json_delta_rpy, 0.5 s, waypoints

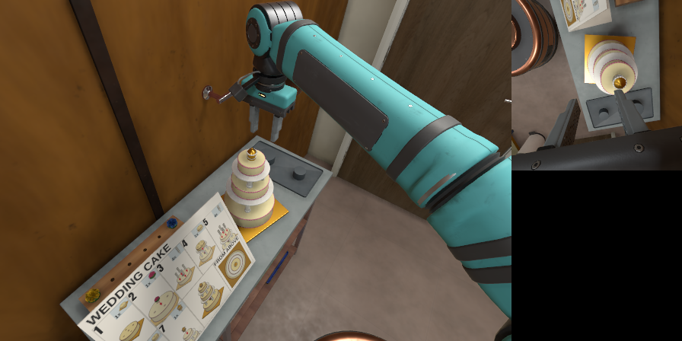R 615 -262 377, 0 0 -100, 100 0 0, 47. Camera 372 173 763, 35 -59 -72, -83 -56 6

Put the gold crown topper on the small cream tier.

{"done": true}
